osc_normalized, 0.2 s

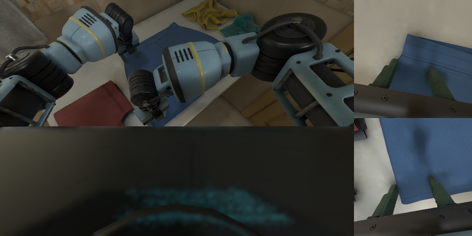R 354 84 797, 0 0 -100, 65 -76 0, 61. L 710 249 797, 26 22 -94, 65 -76 0, 60. Base. Head 0 69. Camera 179 0 1256, 36 0 -93, 0 -100 0

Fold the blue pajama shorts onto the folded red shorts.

[0.001, -0.001, -0.016, 0.000, 0.000, 0.000, -0.11, 0.001, 0.000, -0.003, -0.001, -0.004, -0.002, -0.10, 0.000, 0.000, 0.000, 0.000, 0.000]
